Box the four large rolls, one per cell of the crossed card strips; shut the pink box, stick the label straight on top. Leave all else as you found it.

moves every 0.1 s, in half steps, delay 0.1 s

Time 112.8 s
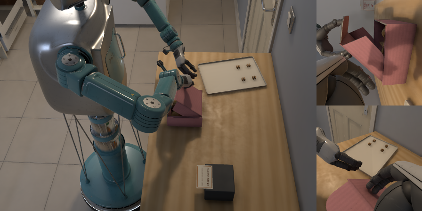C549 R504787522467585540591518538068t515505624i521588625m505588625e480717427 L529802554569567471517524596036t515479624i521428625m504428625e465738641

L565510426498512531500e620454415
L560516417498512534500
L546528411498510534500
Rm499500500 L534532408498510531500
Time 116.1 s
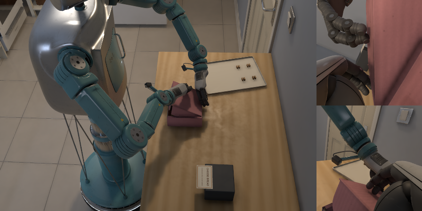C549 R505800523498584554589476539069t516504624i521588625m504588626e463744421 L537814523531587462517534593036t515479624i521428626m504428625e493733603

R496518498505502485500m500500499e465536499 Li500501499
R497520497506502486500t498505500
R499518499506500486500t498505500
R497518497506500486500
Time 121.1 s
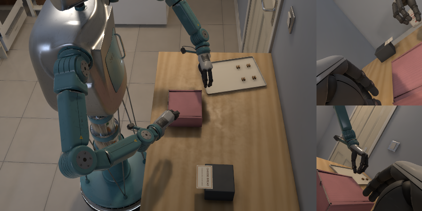C549 R496796479521582553566448555030t515524624i521569625m504569625e422738397 L538803541504590456474544586006t515464625i521443626m504443626e491723616

R511508389494494466500t500501500i500499500m500499500 L482492537491480529500
R511510389494494466500t500504500i500497500m500499500 L482494537490480531500
R512512390494494466500t501511497i500493498m500496499 L479496537490480531500
R512514390494496466500t500500501i500501500m499500500 L479496537490482531500
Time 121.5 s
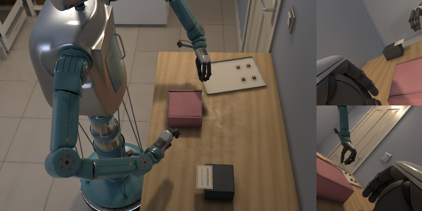C549 R498798452540577550546436561024t515527624i521566625m504567625e411740399 L533801549491585449450541576006t515464625i521443625m504443626e487721625

R512514390494496466500t500497500m500501500 L481496536490482528500e480500531
R512516393492496467500m500502501 L484496527493484522500e480504529
R514516399492496467500t500497500 L488498519496490517500e483504520
R512514417493498474500 L494498511498496510500
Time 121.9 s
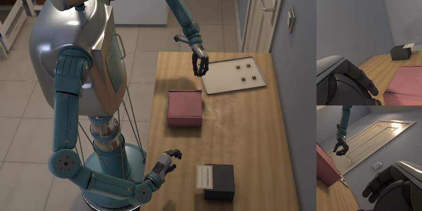C549 R501800432555569548530430565025t515527624i521567625m504567625e412745401 L529800555483580442435535568006t515464625i521443625m504443626e484721630

R511512440494498481500 L498502504498498504500
R506506468496498490500
R503502489 L500500500
hold
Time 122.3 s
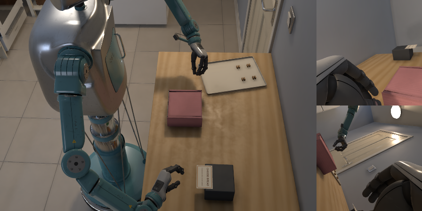C549 R503802418564561547518429568026t515526624i521567625m504567625e420750405 L529800556481578441432533566006t515464625i521443625m504443626e483721631

hold
hold
B500497502
B498487510
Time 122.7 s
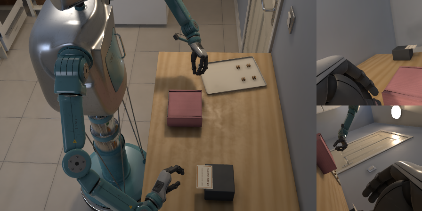C549 R503802418564561547518429569026t515526624i521567625m504567625e420750405 L528800557481578441432533566006t515464625i521443625m504443626e483721631

B496472523
B495458534
B494450540
B493448541
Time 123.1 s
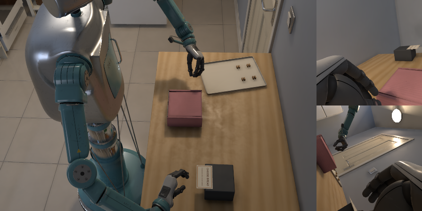C549 R508802412560561551512430570026t515526624i521567625m504567625e425750395 L523799552485578439427533560006t515464625i521443625m504443626e474721625

B494453537
B496465528
B498481516
hold
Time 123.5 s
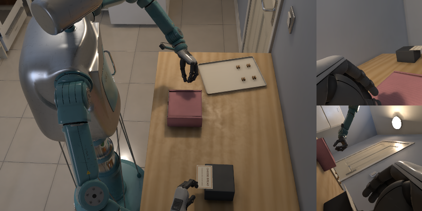C549 R516802403554561557505429570026t515526624i521567625m504567625e436750377 L517799544491578439422533553006t515464625i521443625m504443626e460721611

hold
hold
hold
R500502497
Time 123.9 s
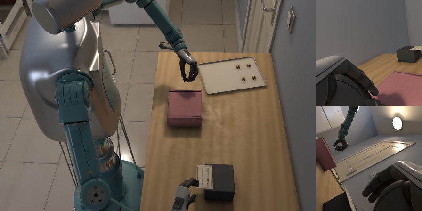C549 R516802404554562557505430571026t515526624i521567625m504567625e437750376 L517800545492578438421533552006t515464625i521443625m504443626e459721610

hold
hold
hold
hold
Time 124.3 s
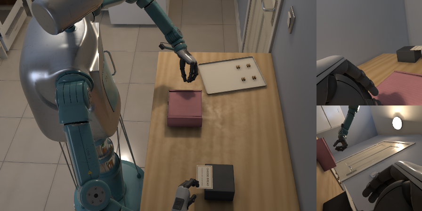C549 R516802404554561557505430571026t515526624i521567625m504567625e437750376 L517800545492578438421533552006t515464625i521443625m504443626e459721610

R505518512
R510536526497502500500
R516532534500502500500
R519518534
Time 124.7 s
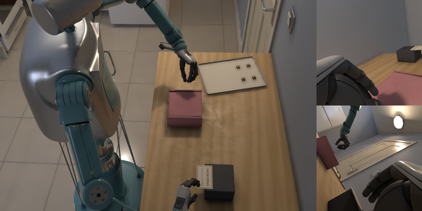C549 R518806407555562556506430571026t515526624i521567625m504567625e439752378 L517800545492578438421533552006t515464625i521443625m504443626e459721610

R519508531
R514504525
R508500515
R504500504
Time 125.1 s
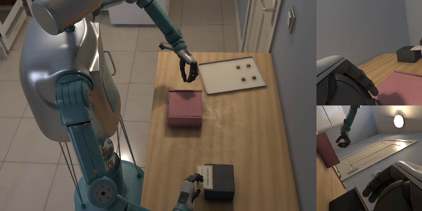C549 R521808413555561557506429571026t515526624i521567625m504567625e441755382 L517800545492578438421533552006t515464625i521443625m504443626e459721610

hold
R500500500
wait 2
Rt500505500i500496500m500495500
R500498497
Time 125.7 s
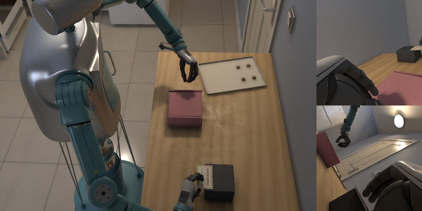C549 R522808414555562557506430571026t515526624i521567625m504567625e441755382 L517800545492578438421533552006t515464625i521443625m504443626e459721610

Ri500496500m500495500
Rt500504500i500496500m500495500
R499498499i500496500m500495500
Rt500503500i500495500m500495500
